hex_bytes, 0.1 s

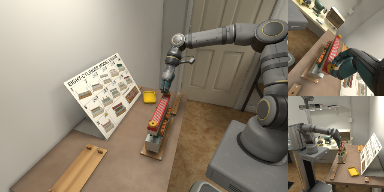R 102 342 573, -1 100 0, -56 0 -83, 14, tips 11 27 103, 20 53 104, 5 55 104. Base. Camera 521, -1 54 84, 100 1 0

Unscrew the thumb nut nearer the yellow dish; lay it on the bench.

7FB80080480C7FE51FFF08038107FF800800800800800800800800800
